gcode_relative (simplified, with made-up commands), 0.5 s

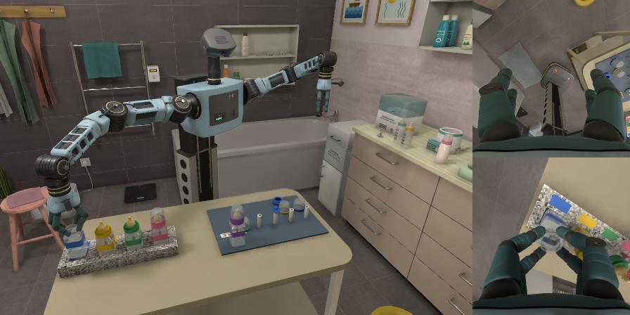R 189 -774 153, 0 0 -100, 2 100 0, 14, tips 19 -15 130, 19 15 130, -19 15 130, -19 -16 130. L 428 363 369, 0 0 -100, 52 -86 0, 112, tips 19 66 131, 19 -66 131, -19 -66 131, -19 66 131. Base. Camera 1104 -968 757, -62 66 -42, 73 69 0

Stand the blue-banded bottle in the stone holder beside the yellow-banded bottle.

T1 G91 G1 X0.9 Y-1.3 Z-22.8 A-0.4 B-0.1 C0.5 S0.6
